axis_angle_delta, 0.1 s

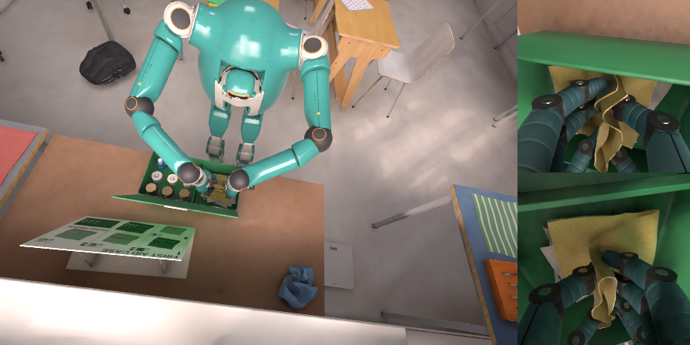R 458 -39 59, -23 30 -93, -97 0 24, 0, tips 0 -7 147, 12 6 148, -12 5 148. L 454 31 58, -22 -13 -97, 97 0 -23, 0, tips 0 8 147, 12 -5 148, -12 -5 148. Base. Camera 843 26 1028, -45 12 -89, -11 98 18

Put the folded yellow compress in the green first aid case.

right position: 0.0 0.0 0.0; gripper: 1.5; thumb: 0.0 -1.2 -0.1; index: 0.0 1.2 -0.1; middle: 0.0 1.3 -0.2
left position: 0.0 0.0 0.0; gripper: 1.5; thumb: 0.0 1.1 -0.2; index: 0.0 -1.3 -0.2; middle: 0.0 -1.3 -0.2
